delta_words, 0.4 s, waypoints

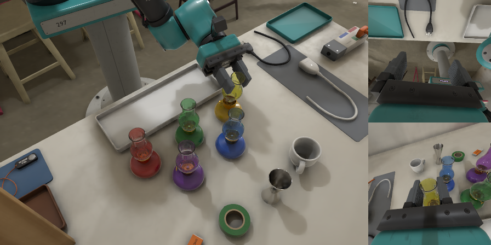R 101 471 440, 44 32 -84, -88 0 -47, 32. L 162 363 710, 0 100 0, -89 0 -46, 94. Camera 599, -3 82 58, 100 3 0

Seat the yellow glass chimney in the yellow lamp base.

R down 4 tipaway 0 close 32
